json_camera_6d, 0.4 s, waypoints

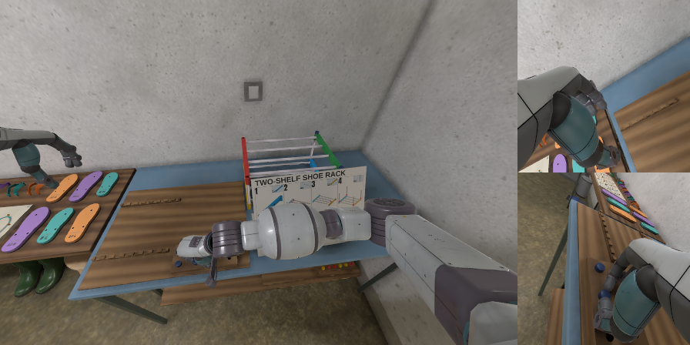R -218 311 627, -10 70 71, -95 -28 15, 4, tips 24 41 132, 27 75 135, 9 54 82. L -570 -3 519, 3 74 67, 13 66 -74, 70, tips 21 -13 153, 30 -103 154, 6 -103 155. Base. Head -7 43. Camera 690, 0 -73 -69
{"right": {"position": [-0.218, 0.311, 0.627], "rotation": [-0.302, 0.654, -0.693, -0.948, -0.280, 0.149], "gripper": 0.004, "thumb": [0.024, 0.041, 0.132], "index": [0.027, 0.075, 0.135], "middle": [0.009, 0.054, 0.082]}, "left": {"position": [-0.570, -0.003, 0.519], "rotation": [0.991, -0.106, 0.080, 0.131, 0.663, -0.737], "gripper": 0.070, "thumb": [0.021, -0.013, 0.153], "index": [0.030, -0.103, 0.154], "middle": [0.006, -0.103, 0.155]}, "base": [0.000, 0.000, 0.000], "head": [-0.121, 0.759]}

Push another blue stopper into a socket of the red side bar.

{"right": {"position": [-0.218, 0.309, 0.625], "rotation": [-0.302, 0.654, -0.693, -0.948, -0.281, 0.148], "gripper": 0.000, "thumb": [0.024, 0.043, 0.132], "index": [0.027, 0.071, 0.134], "middle": [0.009, 0.056, 0.078]}, "left": {"position": [-0.570, -0.003, 0.518], "rotation": [0.991, -0.106, 0.080, 0.131, 0.663, -0.737], "gripper": 0.070, "thumb": [0.022, -0.013, 0.153], "index": [0.030, -0.103, 0.154], "middle": [0.006, -0.103, 0.155]}, "base": [0.000, 0.000, 0.000], "head": [-0.120, 0.759]}
